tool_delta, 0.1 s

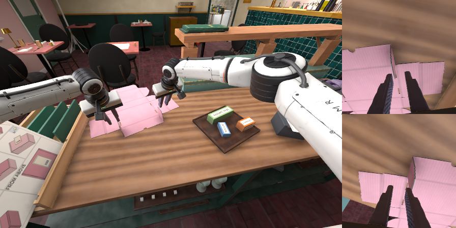R -42 424 553, -19 91 38, -87 2 -49, 26. L -267 419 423, -11 94 34, -87 7 -48, 26. Base. Head -12 42. Camera 516, 0 67 74, 100 0 0

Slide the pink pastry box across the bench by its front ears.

R502519495504501498500 L505488515500500500500 B500500500
